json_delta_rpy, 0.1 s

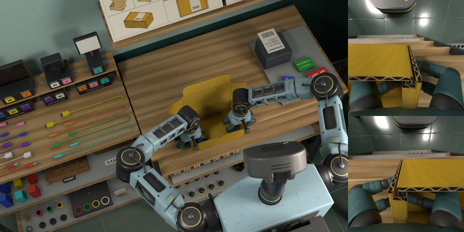R 459 -92 816, 1 1 -100, 1 100 1, 5, tips 19 -15 107, 19 7 105, -19 7 105, -19 -14 106. L 461 113 814, 0 1 -100, 1 100 1, 5, tips 19 12 107, 19 -9 106, -19 -10 107, -19 12 108. Base. Camera -290 302 2504, 46 -9 -88, -32 -94 -8

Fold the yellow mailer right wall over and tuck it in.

{"right": {"position": {"x": 0.0, "y": -0.1, "z": -1.6}, "grip": 0.02, "ring": {"ring_x": 0.0, "ring_y": -1.5, "ring_z": 0.3}}, "left": {"grip": 0.00}}
